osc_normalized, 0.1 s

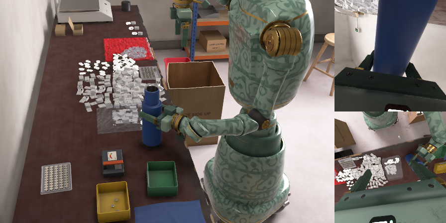R 408 52 385, 0 0 -100, 0 100 0, 110. L 550 192 157, 71 -70 0, 70 71 0, 72. Camera 715 1370 931, -16 -82 -55, -98 18 3

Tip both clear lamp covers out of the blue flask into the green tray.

[0.000, 0.000, 0.000, 0.000, 0.000, 0.000, -1.00, -0.001, -0.002, 0.006, 0.000, 0.000, 0.000, -0.12]
